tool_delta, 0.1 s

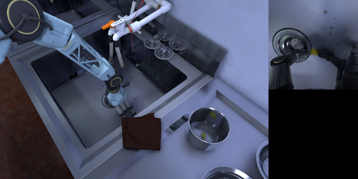R -121 942 571, 0 100 1, 67 0 -74, 27, tips 0 -26 158, 30 124 157, 0 24 160, -30 125 157. Camera 945, -2 80 59, 100 3 0

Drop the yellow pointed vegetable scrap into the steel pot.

R499495502500500506502t500499500i500500500m500501500r500499501
